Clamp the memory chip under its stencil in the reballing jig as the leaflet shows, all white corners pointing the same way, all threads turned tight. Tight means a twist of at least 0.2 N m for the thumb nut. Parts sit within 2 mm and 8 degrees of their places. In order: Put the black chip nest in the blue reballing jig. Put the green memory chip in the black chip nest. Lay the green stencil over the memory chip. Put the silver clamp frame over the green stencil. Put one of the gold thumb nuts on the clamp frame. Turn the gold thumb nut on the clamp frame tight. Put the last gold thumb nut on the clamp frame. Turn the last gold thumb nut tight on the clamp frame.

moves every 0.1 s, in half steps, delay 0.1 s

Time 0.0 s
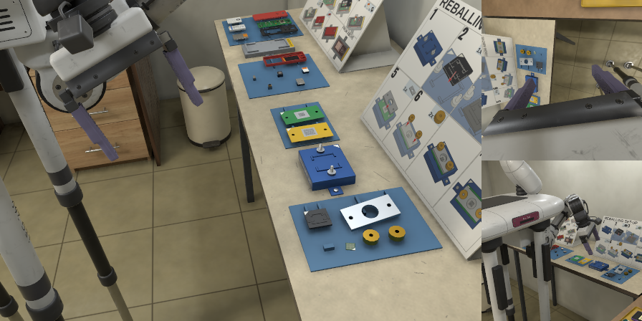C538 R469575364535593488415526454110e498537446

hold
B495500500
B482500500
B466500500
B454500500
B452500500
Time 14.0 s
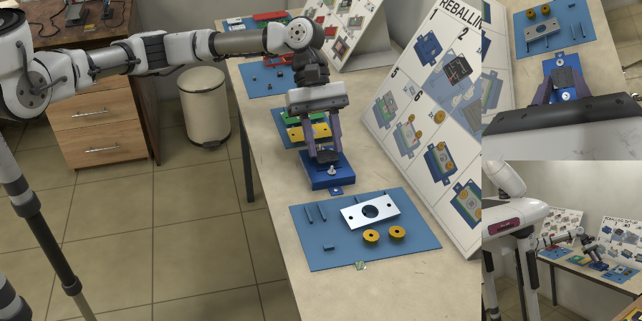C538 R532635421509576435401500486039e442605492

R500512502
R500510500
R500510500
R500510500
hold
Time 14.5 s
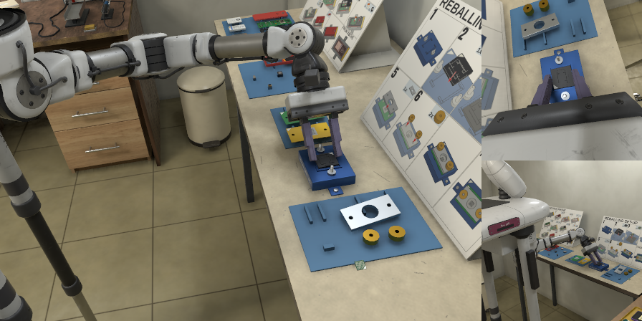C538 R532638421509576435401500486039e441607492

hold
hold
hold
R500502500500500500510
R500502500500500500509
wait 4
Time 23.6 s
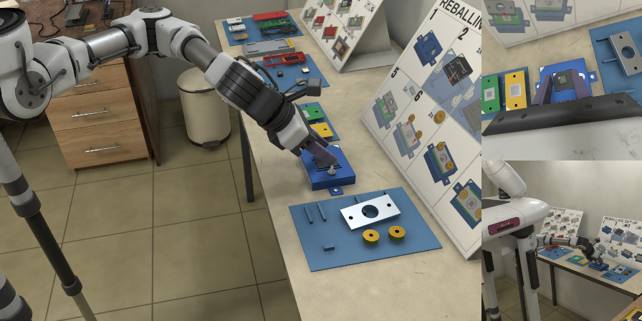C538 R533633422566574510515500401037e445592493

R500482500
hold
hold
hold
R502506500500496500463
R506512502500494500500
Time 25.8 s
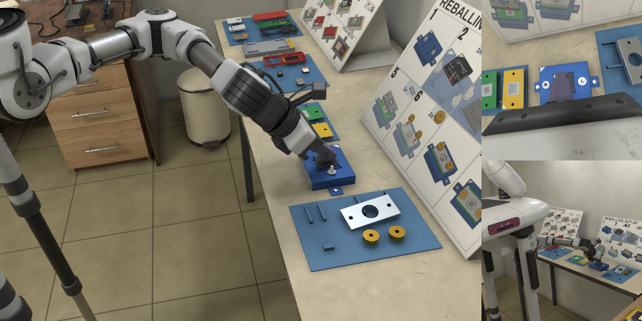C538 R534637422565574516523500403000e448593491

hold
R500502500500502500500
R500502500500506500500
R500502498500510500500
R500502498500510500500
R498502498500510502500
R498504498498510502500
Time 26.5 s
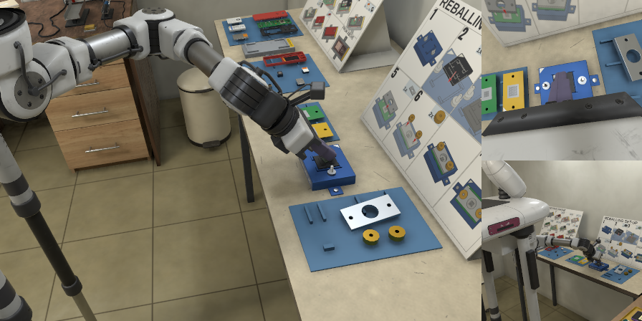C538 R534637422566574511517500401000e446593493

R498502498500510500500
R500502498500512500500
R500502498500512500500
R500502498500510500500
R498502498500508500500
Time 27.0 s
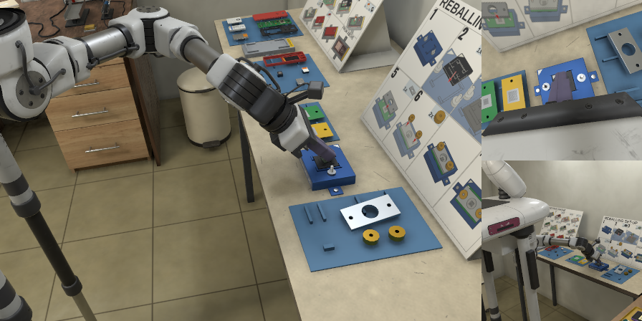C538 R534637422567574505507500400000e443593494

hold
R500502498
hold
hold
R500490500
R500480498500500502538
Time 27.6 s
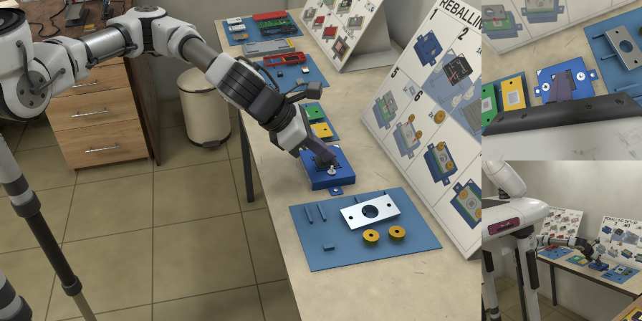C538 R534636421567574503504500400000e442592495

R500474500
R500474500
R500484500
hold
hold
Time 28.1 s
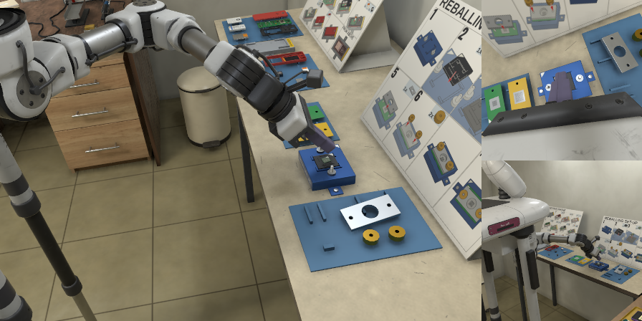C538 R534631421567575503504500400000e442589495

hold
hold
hold
hold
hold
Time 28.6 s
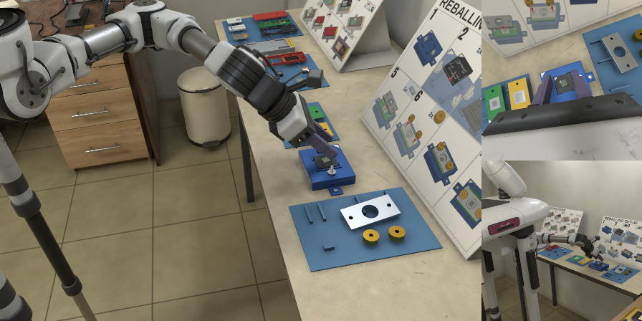C538 R534631421567575503504500400038e442589495

R504506500500496498462
R506510500500492498500
R508512500500492500500
R506514502500492502500
R506514500500490500500
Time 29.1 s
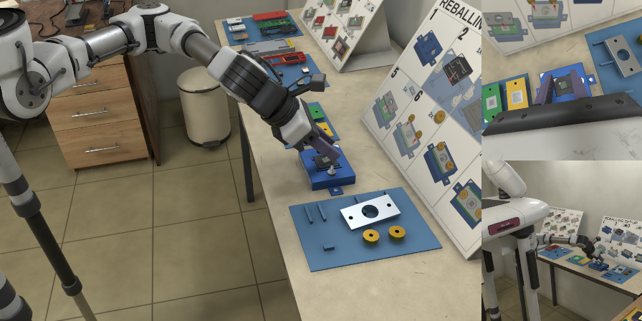C538 R535633421567574506509500400025e444591494

R506514500500490500500
R504514500
R502512500
hold
hold
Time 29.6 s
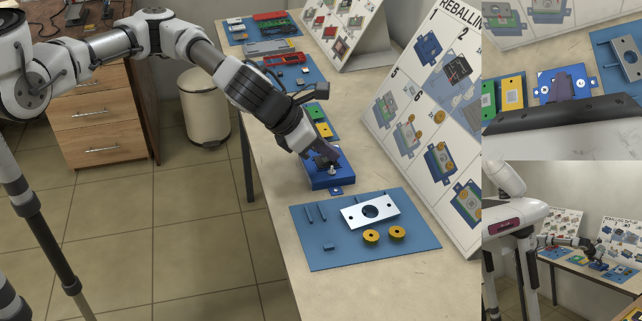C538 R536637421566574510514500401000e447593492

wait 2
R500502500
hold
R498502502
hold
R500504500
hold
R500502500
hold
R498502500
hold
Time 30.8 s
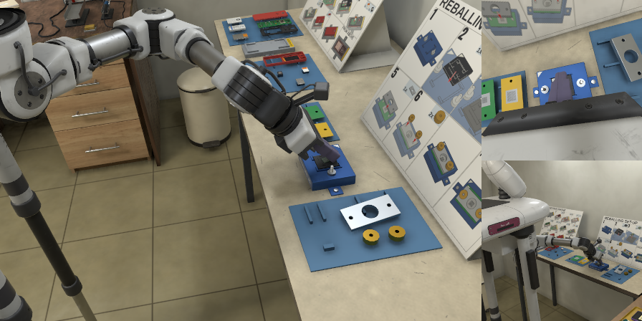C538 R536637421566574510514500401000e446593492

R498502500
R496502500
hold
R498502498
R496502498
hold
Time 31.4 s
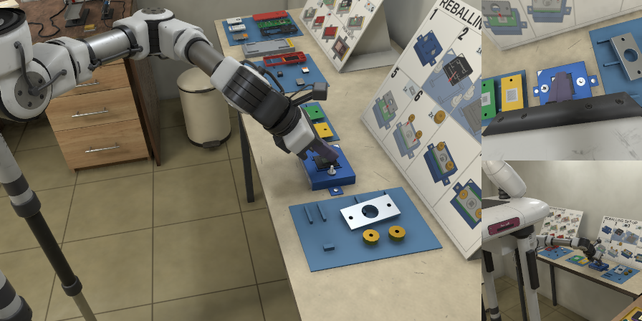C538 R535637421566574510514500401000e446593492

hold
R496502500
hold
hold
R500502500
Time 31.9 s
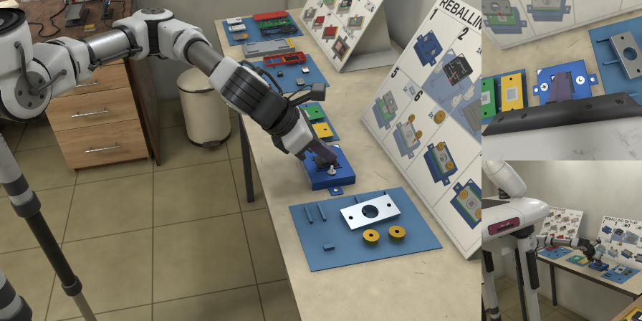C538 R535637421566574510514500401000e446593492

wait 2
R500492500
R500482500498500500538
R500474500
R500474500500500500500
R500482500
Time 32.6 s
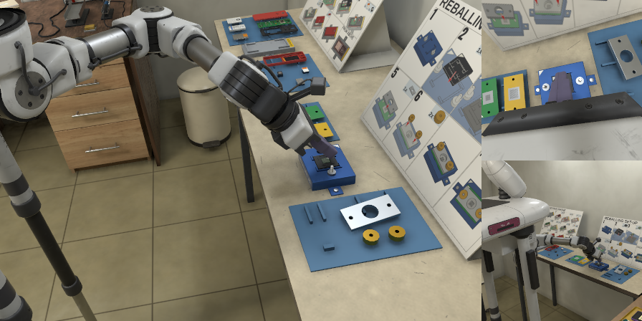C538 R535634421566574509514499401002e446592493

hold
hold
hold
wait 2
R499488510
R495480524500498500525
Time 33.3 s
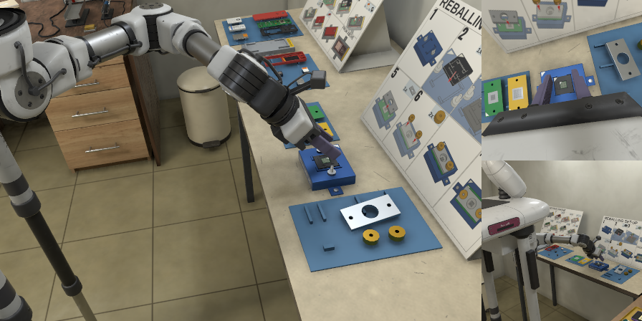C538 R535632421566574509514500401038e446591493

R487486557
R479496587500496500500
R476502606
R475504610500496500500
R475504610500494500500e408496528
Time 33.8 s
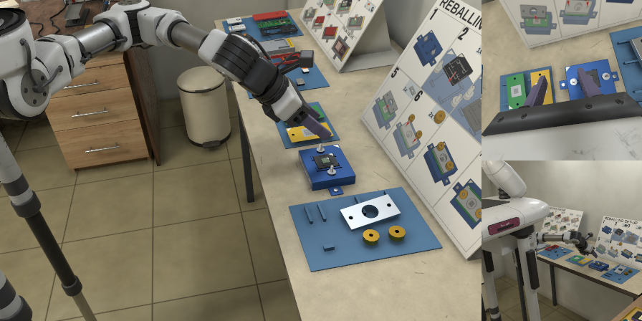C538 R530629442566574511517500401063e425590502

R474504608500494500500e411494521
R476514600500496500500e423502513
R481524585500496500500e436508508
R489532553
R495534522
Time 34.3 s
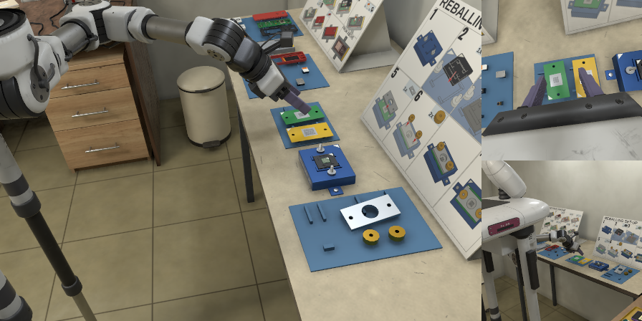C538 R525633468566574514521499402063e406591506

R498524506
hold
hold
hold
R506510502
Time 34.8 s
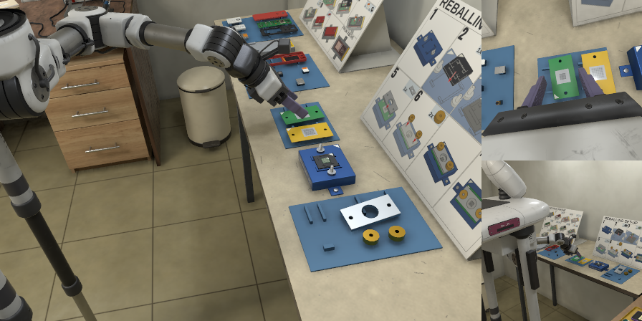C538 R524637469565574514521499402063e406593506

R510520503
R508522504
R504520502
hold
R500504500
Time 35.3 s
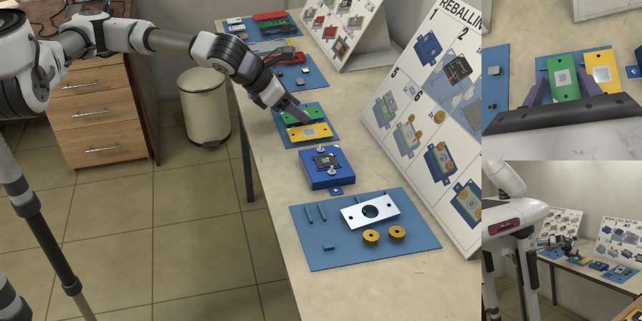C538 R526642470565574514521499402063e407596505

hold
R500500500500500500488
hold
hold
hold
hold
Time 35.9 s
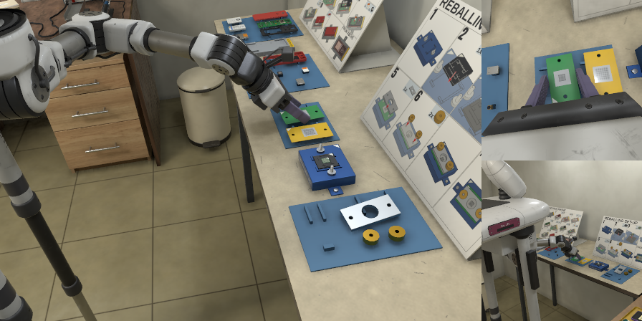C538 R526642470565574514521500402053e407596505

hold
R500500500500500500497
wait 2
R500482500
R500462496500502500500
R501444484500514500500
R504438472500528500500
R505458456500544500500
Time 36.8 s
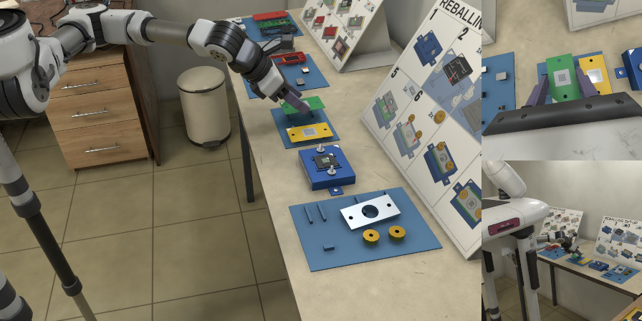C538 R526631467567574507511500401053e406589506

R507486443500554500500
R508500439500558500500
R508500439500560500500
R508500439500560498500
R508500439500560498500
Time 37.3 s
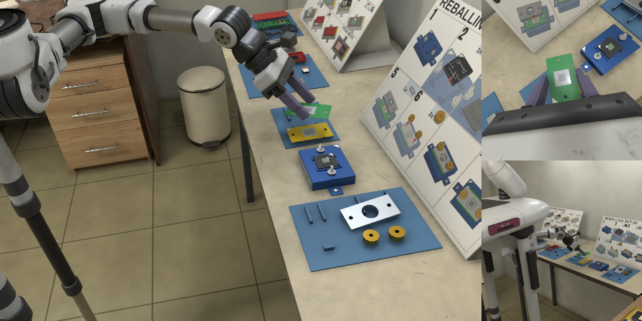C538 R528629451561574472458500409053e409587506

R508500439500560500500
R508500437500560500500
R506500438500558500500
R506500440500558500500
R508500439500560500500
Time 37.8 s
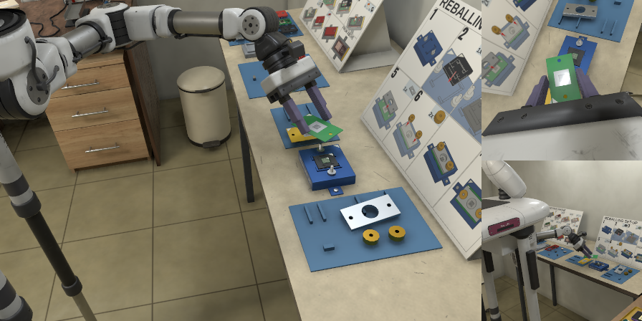C538 R530629434537574444417500445053e424593502

R508500439500558500500
R507502447500552500500
R505506458500542500500
R502518474500526498500
R501526488500510498500
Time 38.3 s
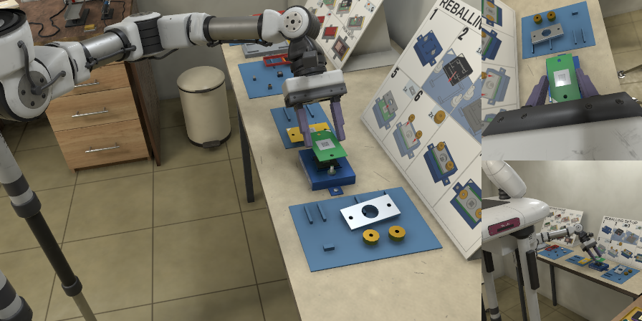C538 R532630421511574434401499483053e440596496

R500518498500502500500
hold
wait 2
R500502502
hold
R500504502
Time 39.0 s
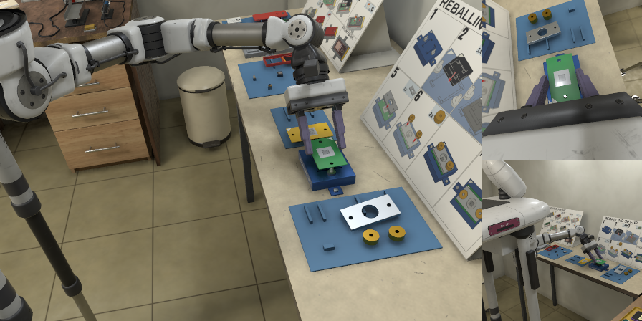C538 R531634421510574433401500485053e441598494

R500506500
R500510500
R500510500
R500512500
R500512500
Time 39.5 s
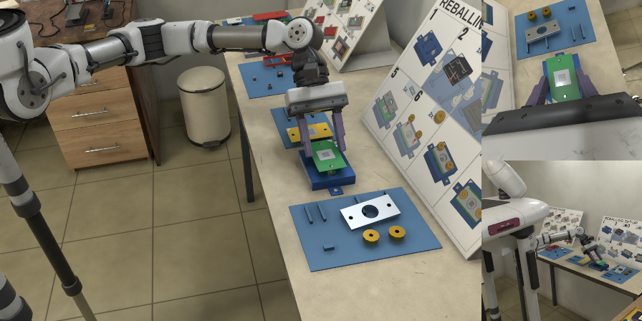C538 R532635421510574433401500485053e441599494

R500510500
R500510502
R500508502
hold
hold
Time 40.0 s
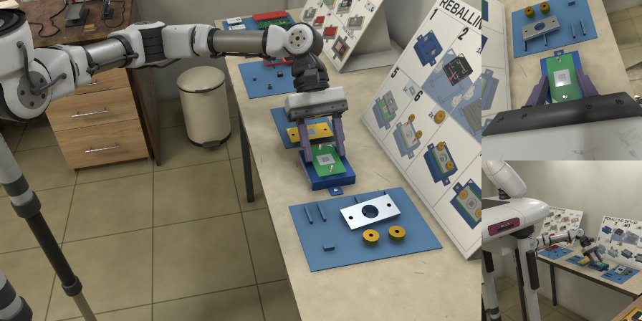C538 R531638421510574433401500485053e441600494

R500502500502500500509
hold
hold
hold
hold
hold
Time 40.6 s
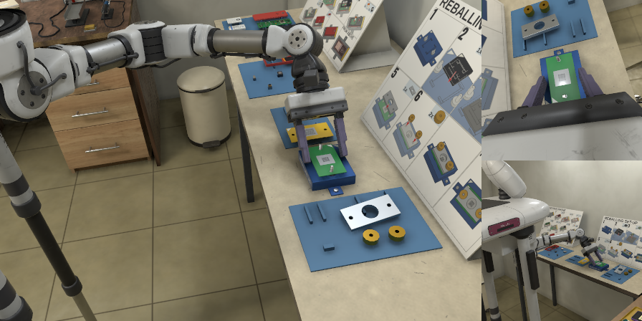C538 R531638421510574434401500485062e441600494

R500494500
R500478500
R502462498500494500493
R505456486498478498500
R510462473498462496500
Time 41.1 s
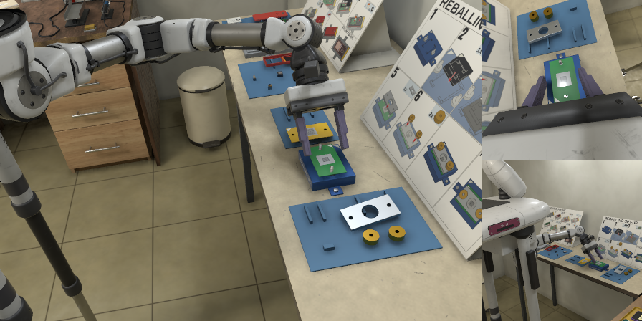C538 R532633420512574434402500481062e441598495

R514480467502450496500
R516496463502444494500
R518502461502442494500e496456506
R516502459502442494500
R516502459502442494500
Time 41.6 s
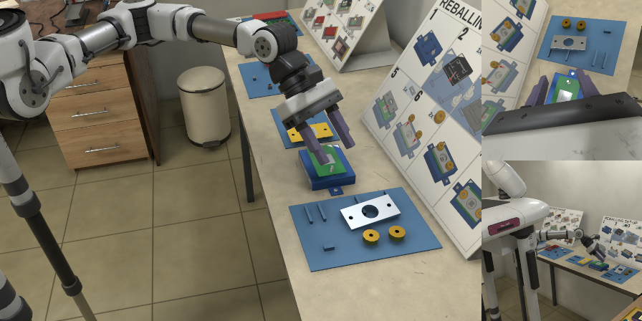C538 R536629411545574450422505437055e437588498

R516502461502442496500
R516502461502442496500
R518502461504440494500
R520500461504440494500e584528439
R520500461504440496500
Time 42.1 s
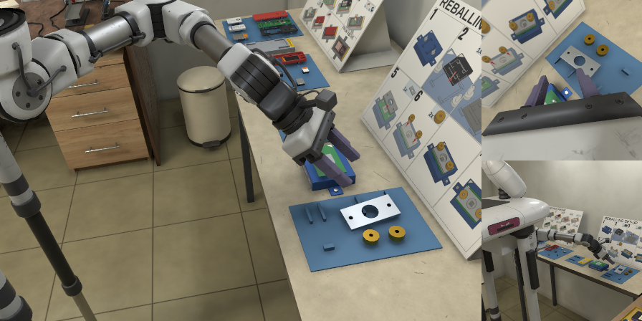C538 R540630399569571487471511405055e455585486

R518502463506438498500
R516506463506440500500
R516514465506444500500
R512524469506452500500e564492402
R507534480504470500500e540478433
